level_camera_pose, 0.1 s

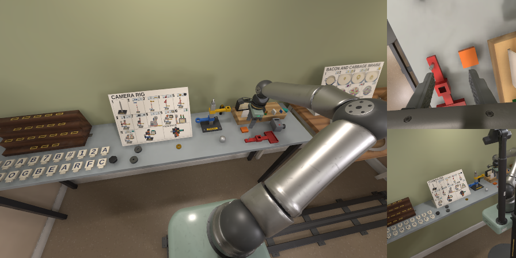R 322 601 556, 0 100 0, 6 0 100, 50. Base. Camera 720, 0 76 64, 100 0 0
R580650389500600500506500600050 B500500500

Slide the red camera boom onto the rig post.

R591658384500600500495500600050
